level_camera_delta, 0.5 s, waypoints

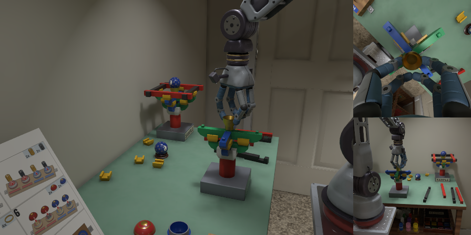R 163 262 781, 0 100 1, -53 -1 85, 34, tips 18 -25 146, 18 25 146, -18 6 141, -18 -6 141. Base. Camera 1263, -1 32 95, 100 2 0

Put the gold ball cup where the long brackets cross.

R500504501500495500485t500518494i500475491m500496498r500504498 B500500500
